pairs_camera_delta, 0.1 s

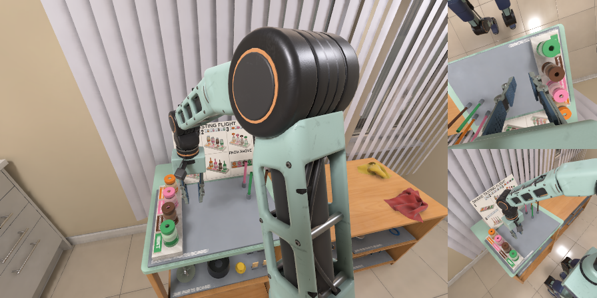R -105 164 640, 0 85 53, -99 8 -14, 34. Base. Camera 699, 0 -82 -57

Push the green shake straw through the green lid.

position x=+44 y=-25 z=+20 rotation rx=+0.5 ry=+0.0 rz=+0.0 | base forward=+0 left=+0 turn_left=+0.0
